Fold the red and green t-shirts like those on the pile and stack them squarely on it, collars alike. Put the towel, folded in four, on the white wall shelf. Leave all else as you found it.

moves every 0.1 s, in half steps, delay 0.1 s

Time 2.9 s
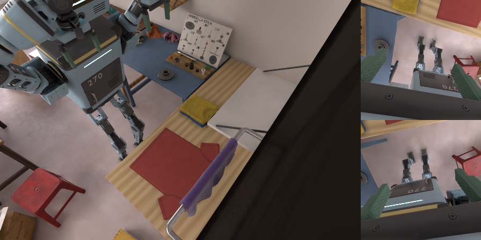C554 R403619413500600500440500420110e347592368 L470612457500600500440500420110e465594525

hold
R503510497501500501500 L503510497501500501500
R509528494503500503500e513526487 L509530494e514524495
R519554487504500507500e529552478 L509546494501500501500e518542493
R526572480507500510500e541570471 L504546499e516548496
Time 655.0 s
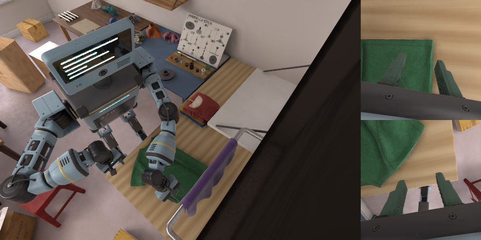C554 R410741351509599508436512424050e339687308 L489751316552584484432529433050e478694400

R519516482497476503500 L506506494491494506500
R517518480496476501500 L504508493493494507500
R516518482496474501500 L504508493491494508500
R517518483496474501500 L504508493490494507500
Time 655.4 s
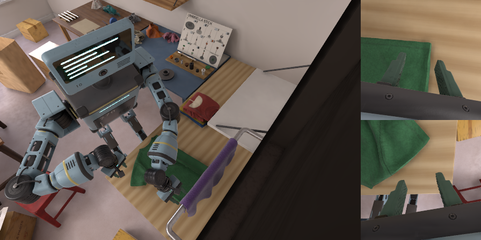C554 R414745347505600507451509413050e343689307 L491753315549585481434521428050e479695401

R519518482496476501503 L507510493490494507506
R519520482496476501500 L506510492491494506500
R517522480496476501500 L506508492491494506500
R517524480496476501500 L503510492491496506500
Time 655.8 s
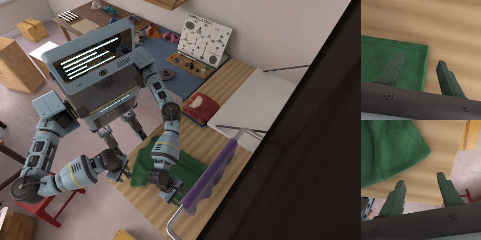C554 R418749343503600505468506405053e346691308 L492755313545586477436513424056e480696401

R519526482496476501500e521504502 L506512492490496507500
R519528482496476501500e521502502 L504516490490496507500
R517530480496476501500 L506516489491496506500
R516532479497476503500 L506516489491498506500
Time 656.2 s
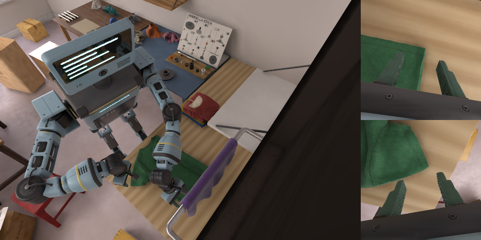C554 R422755339501600502486502401053e350692308 L493757311542587472439504421056e481698402

R516532479497476503500 L504516490493498504500
R511520489 L503512494496498504500
R503506497497496500500 L500504497
hold
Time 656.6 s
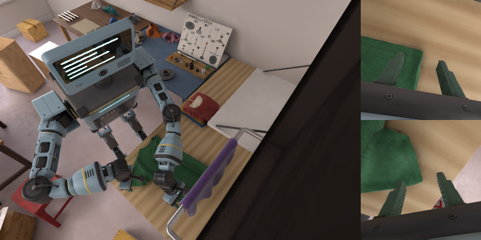C554 R425761335500600501502501400053e354694308 L494760309539587469440498420056e480700402

hold
R500500500
R503504500 L500504500
R503510500 L500508500
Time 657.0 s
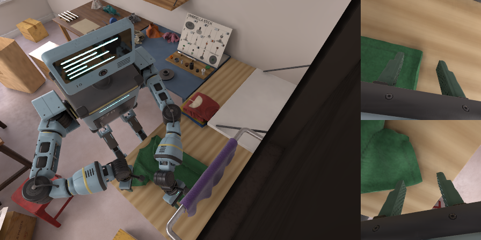C554 R425761335500600499502499400053e354694308 L494760309539587469440498420056e480700402

R503512500 L500510500
R503510500 L500510500
R503510500 L500510500
R503512500 L500510500
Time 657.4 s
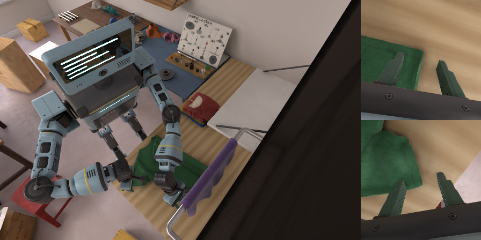C554 R426763335500600499502499400053e355695309 L494763309539587469440498420056e480701402

R503512500 L500510500
R503512500 L499512501
R503510500 L499512501
R503510500 L500510500
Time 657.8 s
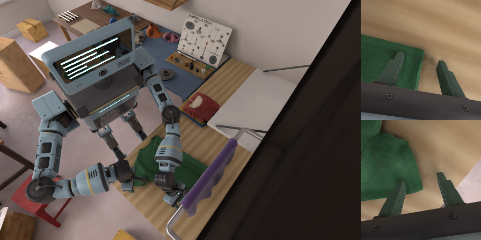C554 R427766335500600499502499400053e355696309 L494765309539587469440498420056e479702402

hold
R500498500 L500500500
R499496499
hold
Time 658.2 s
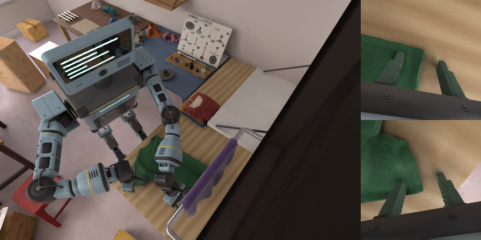C554 R427766336500600499502499400053e356697309 L494765309539587469440498420056e478703402

hold
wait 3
R500502500 L501502499
R500504500 L501504499
R500506500
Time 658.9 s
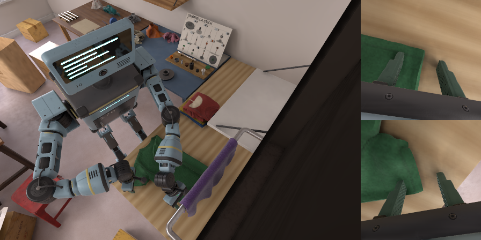C554 R427766335500600499502499400053e355697309 L494765309539587469440498420056e478703402

R500506500
R500506500
R500508500500500500495 L503504500500500500494
R500506503 L504506501
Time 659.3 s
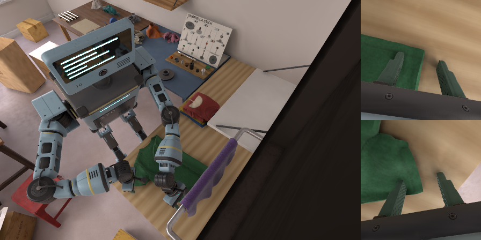C554 R427767336500600500502500400052e356697309 L494765309539587469440498420054e478703402

R500506503500500500494 L503506503500500500495
R499506504 L504506504
R499506504499500501495 L504506504499500501494
R500506506 L504506504
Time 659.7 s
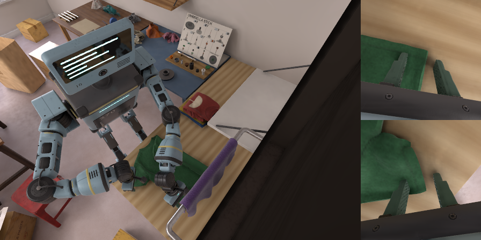C554 R427767336500600500502500400038e355697309 L494765310540586469440499420039e479703402

R500504506500500500495 L504506504501500501495
R499506504 L504506504
R499506504500500500494 L506506503500500500494
R500506506 L506506506
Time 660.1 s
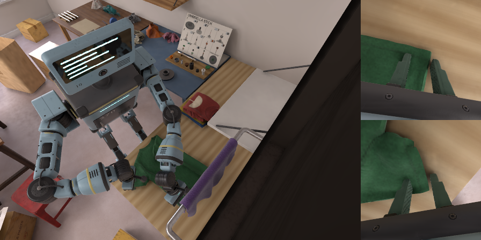C554 R427767338501600500502500400027e356698309 L495765311539587469440499420028e480703403

R500506506499500501493 L506506506499500501491
L506506506
R499506504499500501495 L503506503501500501497
R500506506 L504506504
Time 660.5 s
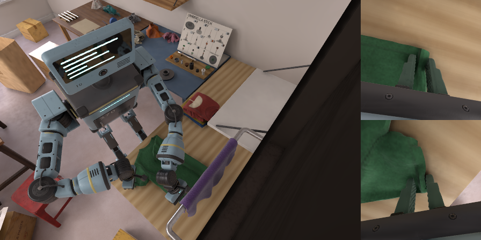C554 R427767339500600500502500400015e356698309 L496765312539586468440498420016e483703404

R500506506500500500495 L504506504500500500494
R500506506 L506506506
R499506504501500501497 L504506504500500500497
R499506507 L504506504
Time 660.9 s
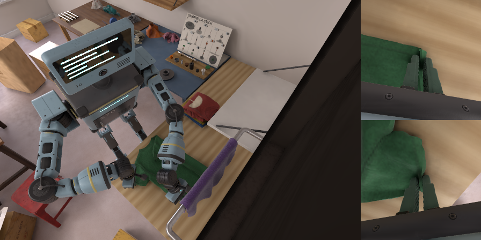C554 R427767340500600500502500400004e357698309 L497765313539586468440498420004e484703405

R500506506 L504506504
R499506507 L506506506
R499506507
L506506503
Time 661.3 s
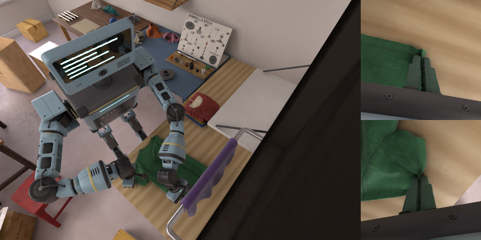C554 R426767341500600500502500400003e357698309 L497765313539586468440498420004e485703406

hold
hold
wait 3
Re497518503
Re494532506
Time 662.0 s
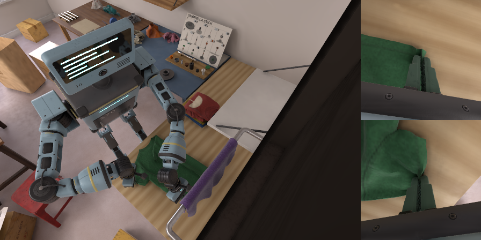C554 R427767341500600500502500400003e357698309 L497765313539586468440498420004e485702406

R499506501500500500500e493534507
R500490503497506500500e499518504 L504500501500500503500
R503466506494516500500 L503488503497500506500
R508450509492524500500 L506478506494500506495
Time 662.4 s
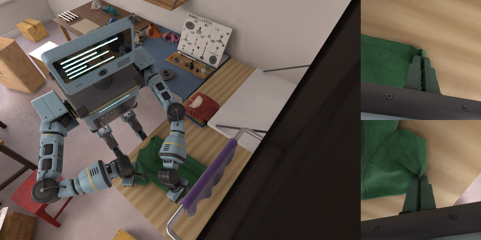C554 R426765341500600499499499400003e356703310 L498765314538587468440497420004e486702406

R511444514492524500500 L506472506491500506500
R514448520492524500500 L508474509494500506500
R518450524492524500500 L510476510494500506500
R522456529492524500500 L511478514494500506500
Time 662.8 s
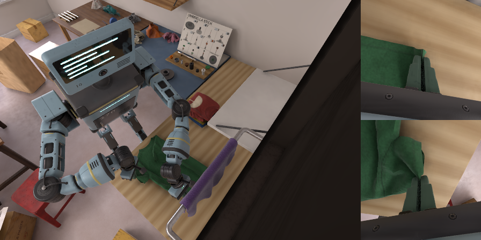C554 R429754345499600492480492402003e361699310 L499759315535587464440491420003e492700410

R526458533492524500500 L514480517493500507500
R526462538492524500500 L515482519493500507500
R529464541492524500500e563468519 L515486519494500506500
R533472543492524500500e568468523 L517488520494500506500
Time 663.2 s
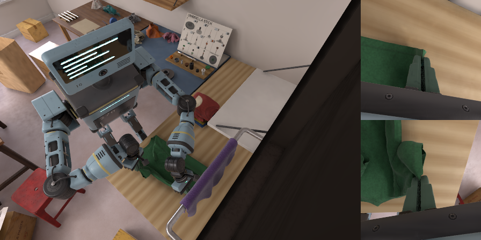C554 R434745352498599486463486408003e372695313 L502755319531586460441484421003e498699416

R535476544492524500500 L517488523494500506500
R535484547492524500500 L520492526494500506500
R536486549492524500500 L520492523494500506500
R536494549492524500500 L518498524493500507500
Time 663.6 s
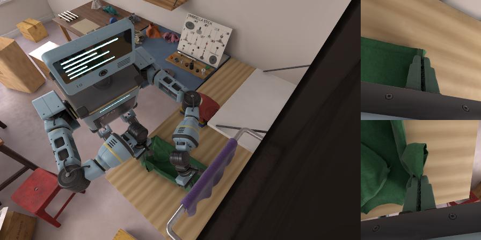C554 R442740362494598480447480417003e387690319 L506753324527586456441479422003e505698423

R536498549492522500500 L518500524493500507500
R536504549492522500500 L520504526494500506500
R536510549492524500500 L518506524494500506500
R533516546492524500500 L517510523494500506500
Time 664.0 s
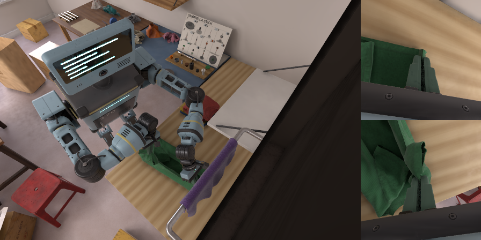C554 R450740373490596475434475430003e401689328 L510753329524585452443472423003e510699431

R531522543492524500500 L517510520494500506500
R528526540493524499500 L515512519493500504500
R528530537493524499500 L514514517491500506500
R524534533492522500500 L513518519493500507500
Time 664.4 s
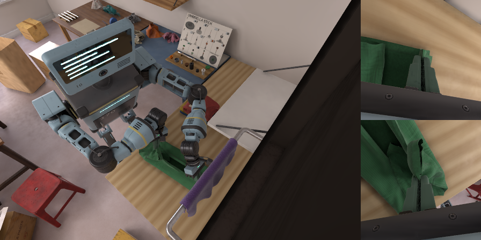C554 R456745382485595472422471445003e411692339 L513755334521583448444467424003e513701438

R521538530492522500500 L513518516494500506500
R517540523490524498500 L508520511494500506500
R513542519490524498500 L508520509494500506500
R510544513493522499500 L504522507494500506500
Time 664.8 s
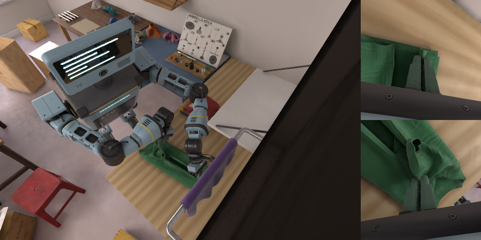C554 R461753388480593468413468462003e417696349 L516759337517581444446460426003e515704443

R506546509493522499500 L503524506494500506500
R503534503494516500500 L501516501494500503500
R501514501497508500500
L500500500
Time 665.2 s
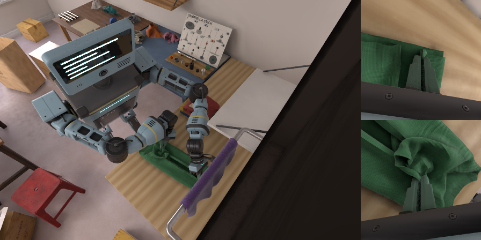C554 R462761389476591467409467475003e419701355 L516763338515579441447456428003e516707446

hold
hold
R504498501504498496500 L496496493
R506496503509498494500e497488489 L492494489500502500500
R507498504510500493500 L489496486
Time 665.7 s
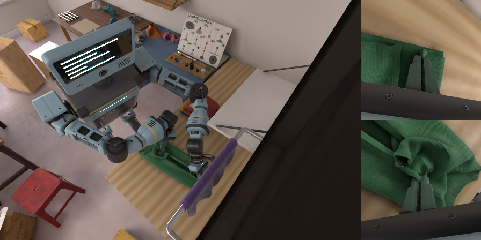C554 R462761390477592468408468475003e419701355 L516763337515579441447456428003e515707446

R508500506510500493500e497486489 L489502489
R506502506507500496500 L489504489
R501500501501500499509 L490504490500500500510
R497500500 L494502491500500500509
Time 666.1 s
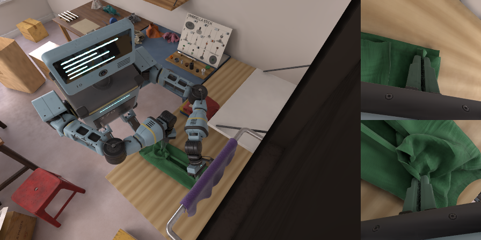C554 R463761390481595474407474473003e418698352 L514762334514579441446456428003e514707443

R494500497500500500517 L497500494500500500512
R493498496 L494496494
R492496497500500500504 L493494493500500500509
R496486501 L493488501
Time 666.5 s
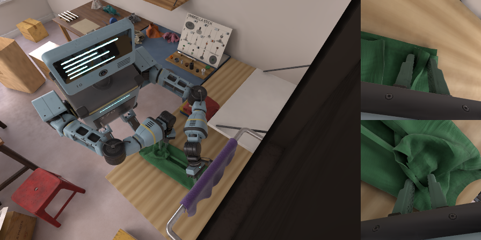C554 R462761390481595474407474473024e418698351 L512762333514580441446456428023e514707441

R501476507501502499500e503476500 L496480513
R507468510507508493500e500464492 L497472520
R507462510511514486500e490468476 L495468524
R500446500517522480500 L494464528
